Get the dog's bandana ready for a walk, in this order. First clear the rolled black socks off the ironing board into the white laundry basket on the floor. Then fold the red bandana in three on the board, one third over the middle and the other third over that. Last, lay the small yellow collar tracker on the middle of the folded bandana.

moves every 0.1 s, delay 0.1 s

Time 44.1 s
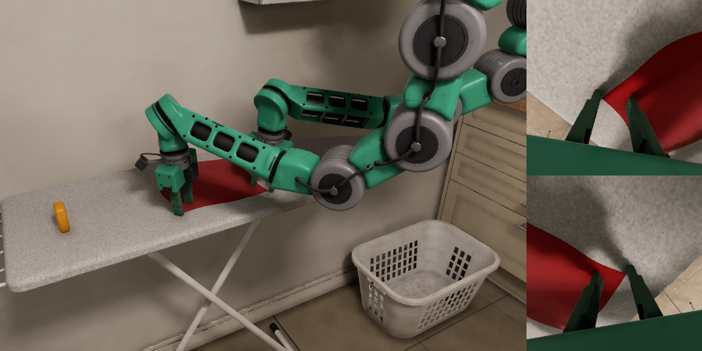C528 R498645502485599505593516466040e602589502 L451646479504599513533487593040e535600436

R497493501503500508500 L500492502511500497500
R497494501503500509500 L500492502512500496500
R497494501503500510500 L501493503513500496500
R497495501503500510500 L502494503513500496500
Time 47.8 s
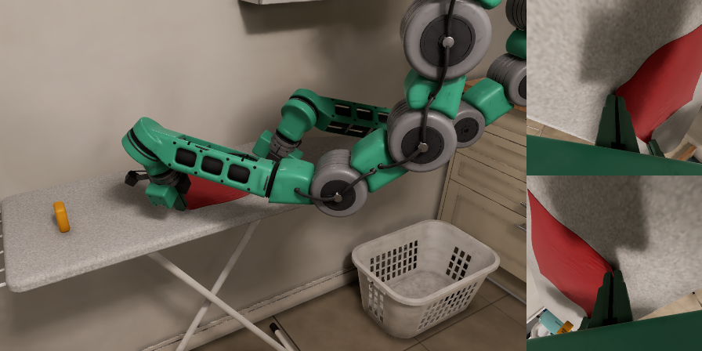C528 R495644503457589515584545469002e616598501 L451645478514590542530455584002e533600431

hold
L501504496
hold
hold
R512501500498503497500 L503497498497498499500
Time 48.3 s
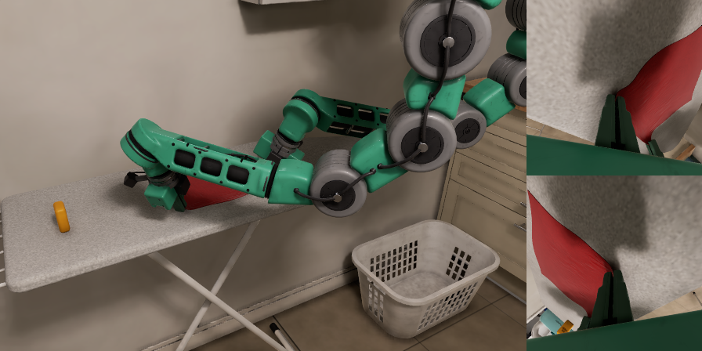C528 R495644503457589515584546469002e616599501 L451645478515589542530455584002e533600431

R520496500495505497500 L507490498496496497500
R530494494495505497500 L518489492495495498500
R535496487496504497500 L527491485496496499500
R540498480498503496500 L534495478496497500500
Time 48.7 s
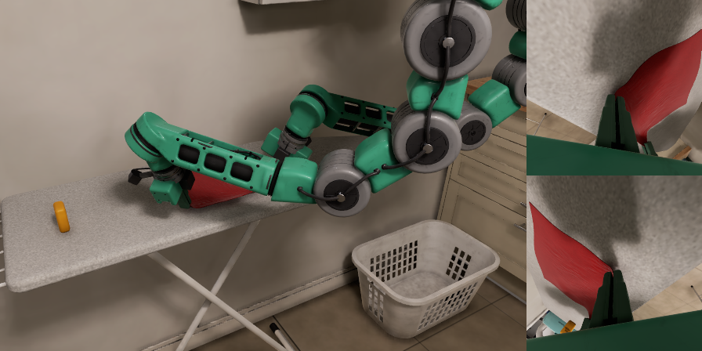C528 R503642500459590511582542462002e622601502 L457642476515591539524458588002e538601430

R542500477498503496500 L536497476496497499500
R540499478498503496500 L535496477496497499500
R540499479497503496500 L534495478496497499500
R536497481497504498500 L529494481496496498500
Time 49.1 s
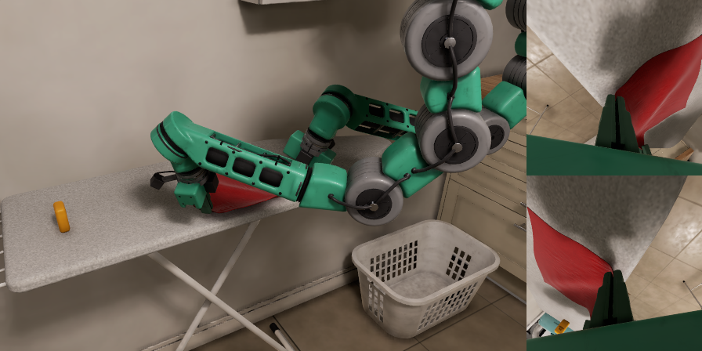C528 R518641492462592510582538458002e633603501 L471641467515592536520462590002e552602426

R530496485496506499500 L522492486497494496500
R518494492495508502500 L511490493499492494500
R508492500494509503500 L503489499500491493500
R502491504493509504500 L497488503500491492500
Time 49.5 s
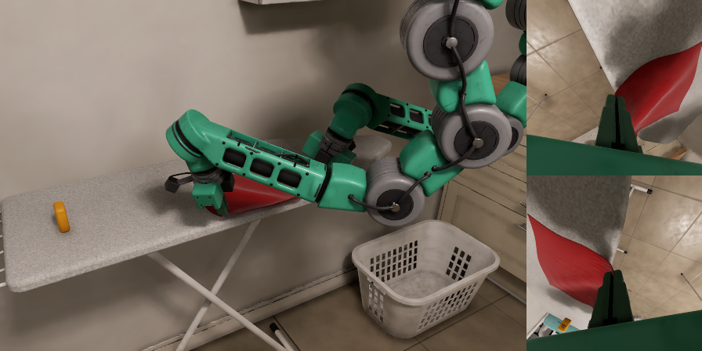C528 R525638488460591507577538448002e640604502 L477639464519591536509462592002e556601425

R499490506493509504500 L496488505499490492500
R498490507493509504500 L496488505499490492500
R498490507492510503500 L496488505498491492500
R498489507491509502500e501501501 L496488506496491492500e487481503
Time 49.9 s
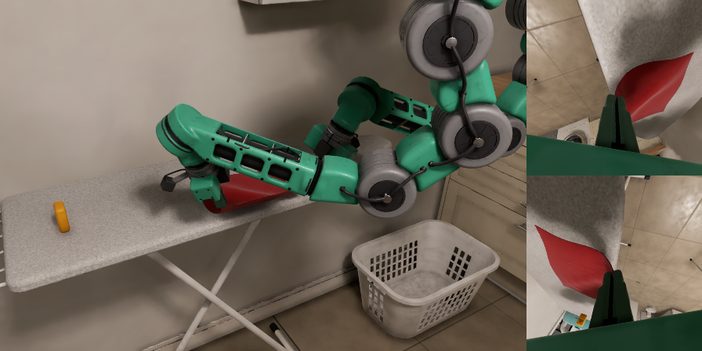C528 R524634490456590504568536436002e642605503 L476635466525589537493463593002e551596426

R497490507490509501500e500502501 L496488506495492492500e487478504
R497490507490508500500 L496489506494492492500
R497491507490509499500 L496490506494492492500
R497490507490508499500 L496490507493491493500
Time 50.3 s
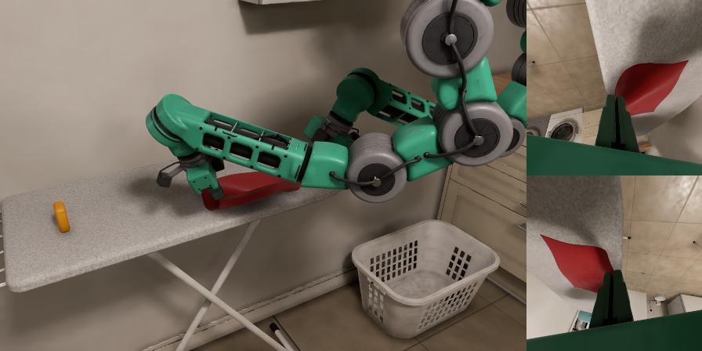C528 R523631492455589497560528425002e641605503 L475631469531589534480471594002e547589428

R496491508490508499500 L496490508493492494500
R496492507490508499500 L496491508493492494500
R496493507492507498500 L497493507494493494500
R498495504495505499500e497495501 L498496504e493480504
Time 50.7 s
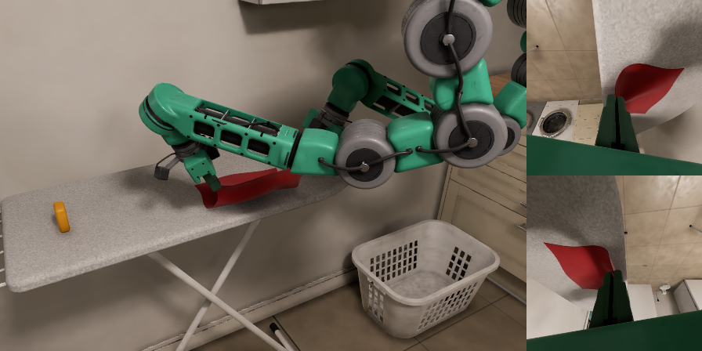C528 R521627495455589491552517416002e638605504 L474627472535589529468482593002e542583430

R499497502 L499498501
hold
L500500500
hold
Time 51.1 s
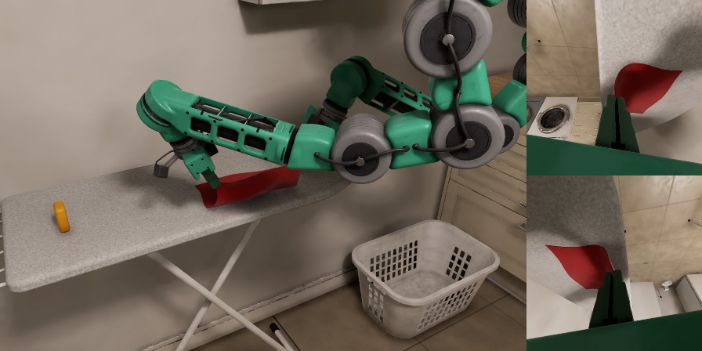C528 R521627496455589490550516415002e638603504 L473627472536589529467483593002e541582430

hold
hold
R500500501496501498500 L499500501496499499500
R499500502493502496500 L498500502492498498500
R498499504490502494500 L497499503489497498500
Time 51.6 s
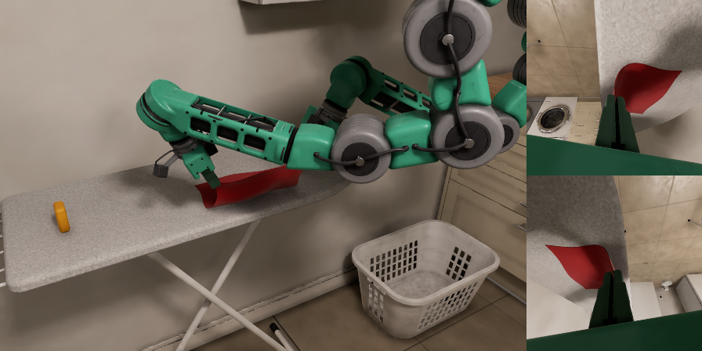C528 R521627496456589488550513414002e637603504 L473627472536589526466486593002e540581431

R498499504490502494500 L497499503489497498500
R499499503490503494500 L498500502489497498500
R499500502491503494500 L498499503489497498500
R499500503491504494500 L498499503489497499500
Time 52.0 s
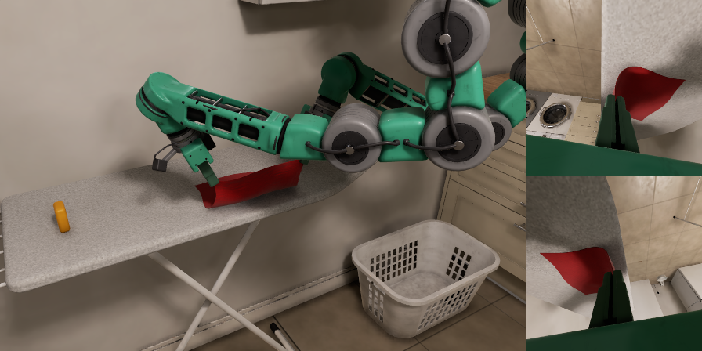C528 R521627497462590478547498412002e633602506 L472627473538591515462500593002e537576434

R499500503491504493500 L498500503489496499500
R499501504491504493500 L498501503489496499500
R499501504492504492500 L497502503489495499500
R498502505493504492500 L496501504490495500500
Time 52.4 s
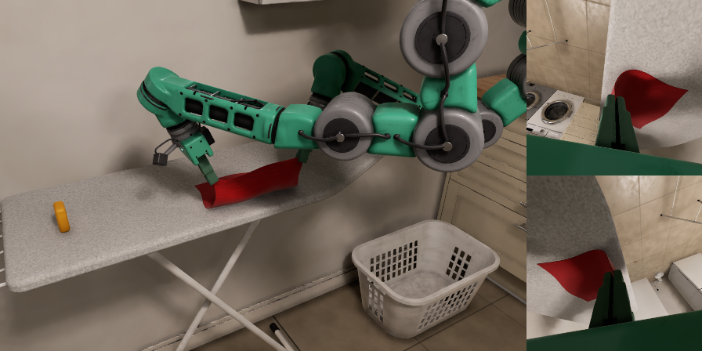C528 R520627498469590469542483411002e628601507 L472627475539592504458514589002e534572437

R498502504493504491500 L497502504490495500500
R499503504494504491500 L497503504490495501500
R499503504494504491500 L497504504490494501500
R499503504494504491500 L497504504490494502500
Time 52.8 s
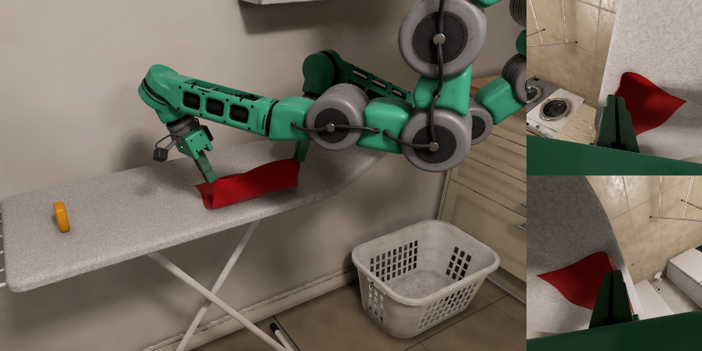C528 R519628500477590462535471411002e623599509 L471628476539592494452526584002e531570440

R500504504494505490500 L497504504490494501500
R499503505495505491500 L497504505491494501500
R499504505495505491500 L497505505491494501500
R499505505495505491500 L497505504491493502500
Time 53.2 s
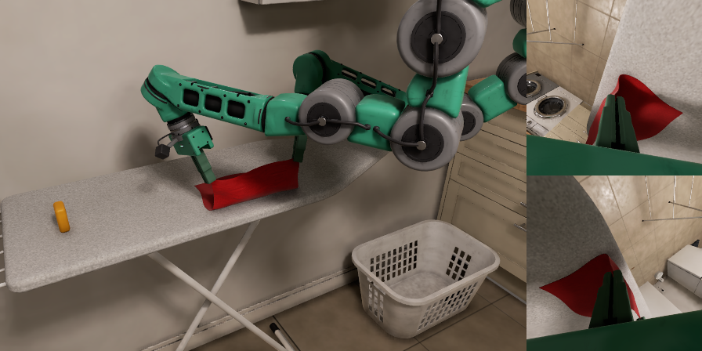C528 R519629501485589457525461411002e618597511 L470629478539591486445535576002e528569443

R499505505495506491500 L497506504491493501500
R499505505496506492500 L497506504491493501500
R499506504496506492500 L497506504492493501500
R499506504496506492500 L497506504492493501500
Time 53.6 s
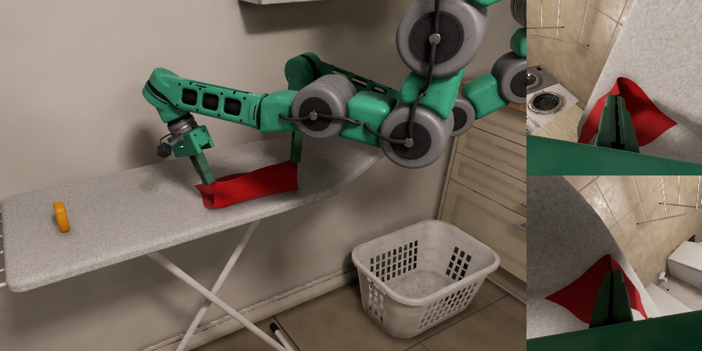C528 R518631503491587452514453413002e614595513 L469632480539590479438543566002e525568446

R499508504496507492500 L497507504492493500500
R498508505496507492500 L497508504492494500500
R498508505496507492500 L498508504493494500500
R499509505497506493500 L498509503493494500500e490503508
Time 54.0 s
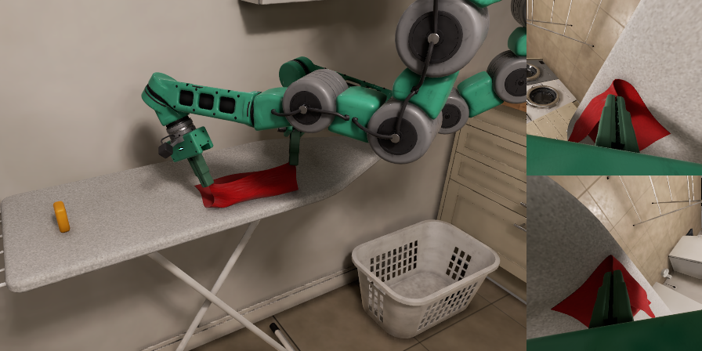C528 R518634505495585447501447415002e611594515 L468635481541587473432549555002e522566450

R499510504497506494500e495499503 L498509503494494499500e489504508
R499511504498506494500e496501503 L498510503494495498500
R498511505498507495500 L498509503494495498500
R497514506498507495500 L497510503494495498500
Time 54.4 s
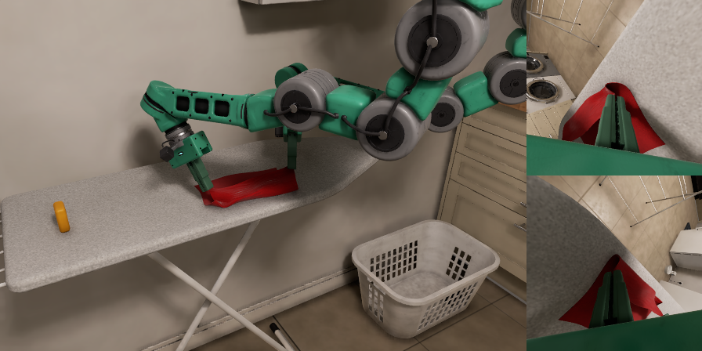C528 R517637506498583444490444418002e609594516 L467638483545584469430554546002e517567453

R499513505498506495500 L498509503495495498500
L498506502497497499500
R500504501
R501501500
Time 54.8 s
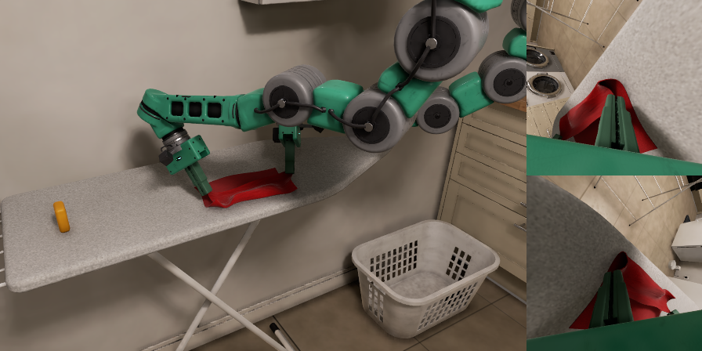C528 R516641508498582442482443420002e608596517 L467641484549581467429559539002e514566456

hold
Re500509500 L499500500e500499500
Re500508500 Le501503500
hold
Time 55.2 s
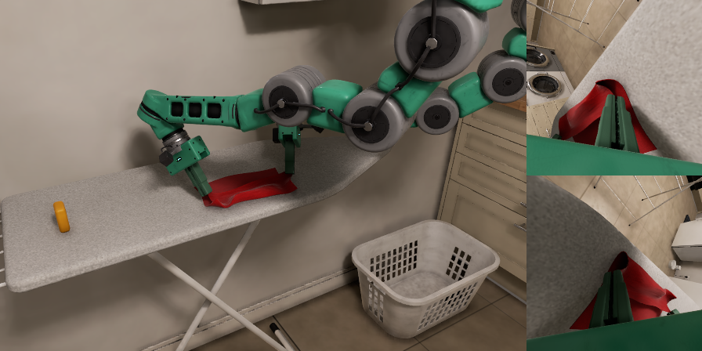C528 R516641507498582442482443420002e608598517 L467641484549581467429559539002e514566456

hold
hold
R501501500500500500518 L499500499500500501518
hold
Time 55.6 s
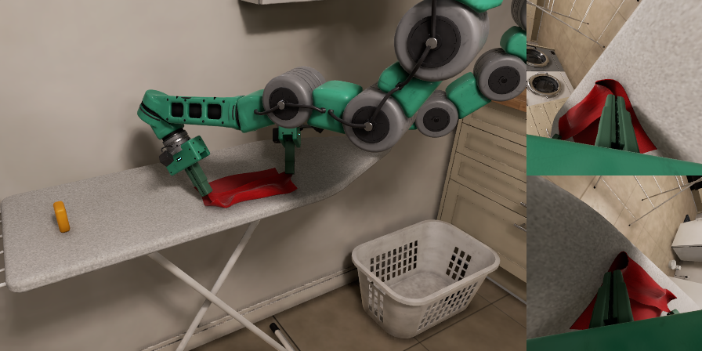C528 R516641507498582442482443420002e608598517 L467641484549581467429558539002e514567456

hold
hold
L499499500
hold
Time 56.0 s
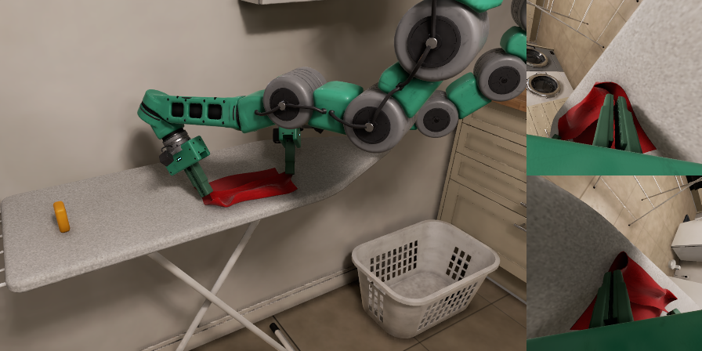C528 R516641508498582442482443420002e608598517 L467641483548581467428558538013e514567456

hold
hold
hold
hold
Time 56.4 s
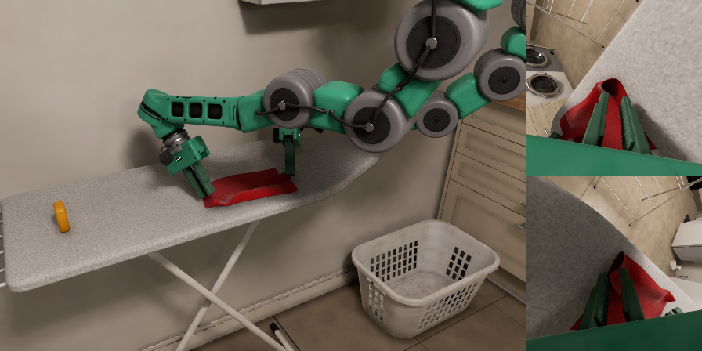C528 R516641508498582442482443420020e608598517 L467641484548581467428558539020e514567456

hold
R500500501
L499500501
R500499502 L498499501
R500496507 L494496504
R501491515501500500500 L487491507
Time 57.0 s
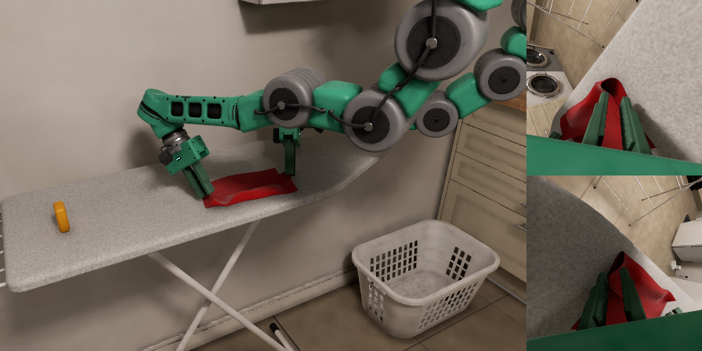C528 R517641508498582442482443420020e608598517 L466641484548581467428558539020e513567456

R499489520503501500520 L484489512501499502520
R495491521507502499500 L486490516504497506500
R492494518510503499500 L493495517506496510500
R491497515513503499500 L498498517506495512500
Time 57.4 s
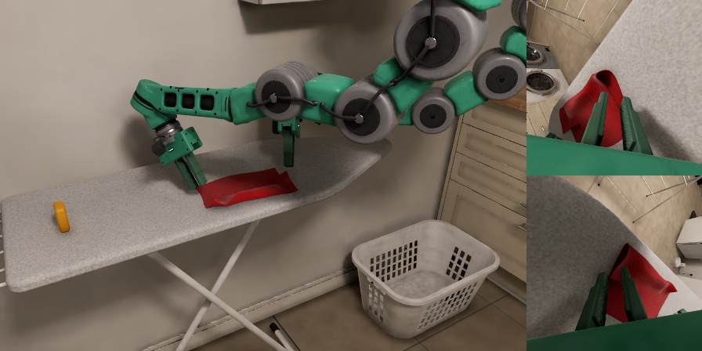C528 R515637516497586449480449416028e606596519 L461637490544586472424552539028e512566457

R489498514514504500500 L499499517506494512500
R488498513514504500500 L498498518507494512500
R488498514514504500500 L498498517508494512500
R488498514514504499500 L499498517507495512500e519514492
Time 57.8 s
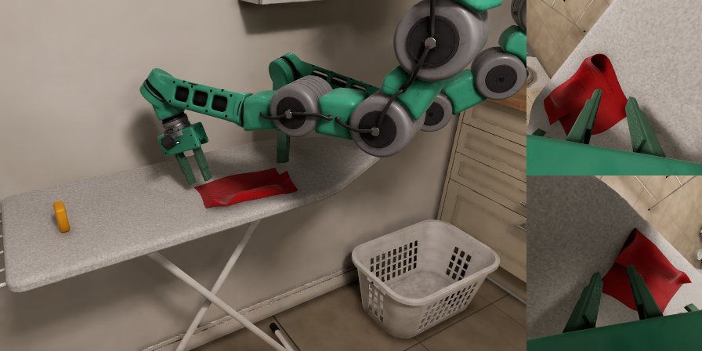C528 R511637521496594465475465410040e603594518 L460636496531594483414535536040e519573454

R489500514514504499500 L498500517507495512500
R490502515514503499500 L495501517507495512500
R493506516514502499500 L492506515507495512500
R497511517513502498500 L490512513506497511500
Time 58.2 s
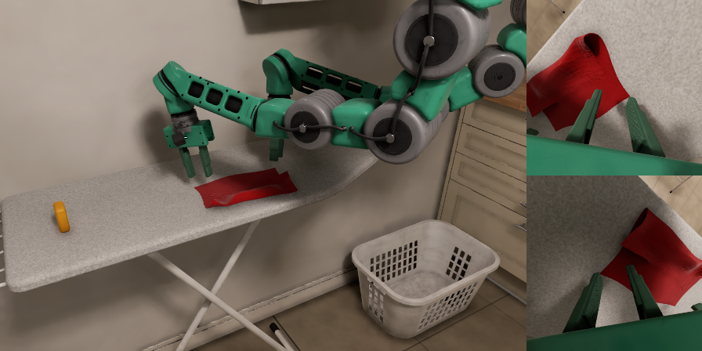C528 R507637527496598483471483406040e600591516 L459637502516598493407518533040e526579452

R500512515510502499500 L491513509504498509500
L494508505
hold
R499500500
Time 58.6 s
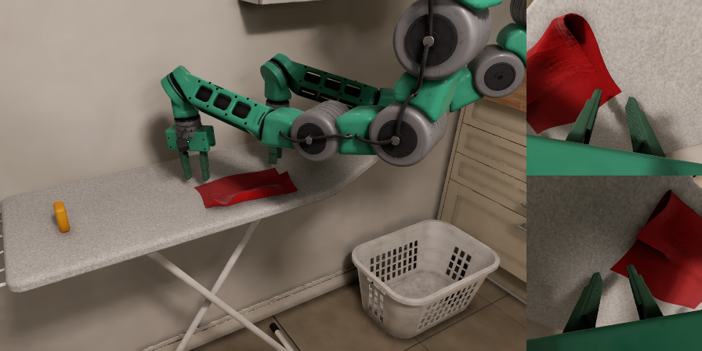C528 R507640531497600492469491405040e600592516 L457640505509600497406509532040e527582451

R499500500
R500501500 L500501499
R500505498 L500505497
R500510497 L499510495
